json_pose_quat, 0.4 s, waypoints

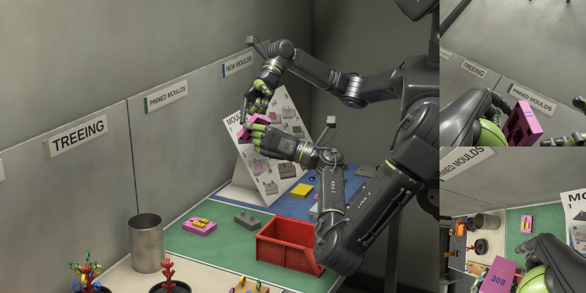R 487 -129 340, -23 94 -26, 68 -3 -73, 69, tips 15 -11 123, 15 103 125, 7 44 74, -10 41 66, -22 40 59. L 473 -64 301, 80 -60 -4, -53 -67 -51, 32, tips 18 -14 124, 16 -77 125, 7 -45 63, -10 -43 56, -22 -41 51. Base. Camera 125 1388 847, 27 -89 -37, -96 -28 -4
{"right": {"position": [0.487, -0.129, 0.340], "rotation": [0.593, -0.705, -0.362, -0.141], "gripper": 0.069, "thumb": [0.015, -0.011, 0.123], "index": [0.015, 0.103, 0.125], "middle": [0.007, 0.044, 0.074], "ring": [-0.010, 0.041, 0.066], "little": [-0.022, 0.040, 0.059]}, "left": {"position": [0.473, -0.064, 0.301], "rotation": [0.038, 0.601, -0.402, 0.690], "gripper": 0.032, "thumb": [0.018, -0.014, 0.124], "index": [0.016, -0.077, 0.125], "middle": [0.007, -0.045, 0.063], "ring": [-0.010, -0.043, 0.056], "little": [-0.022, -0.041, 0.051]}, "base": [0.000, 0.000, 0.000]}

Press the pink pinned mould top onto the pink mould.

{"right": {"gripper": 0.070, "index": [0.015, 0.104, 0.124], "little": [-0.021, 0.040, 0.059]}, "left": {"position": [0.467, -0.074, 0.322], "rotation": [0.064, 0.578, -0.340, 0.739], "gripper": 0.017, "thumb": [0.020, -0.043, 0.118], "index": [0.019, -0.049, 0.118], "ring": [-0.011, -0.043, 0.056], "little": [-0.021, -0.041, 0.052]}}
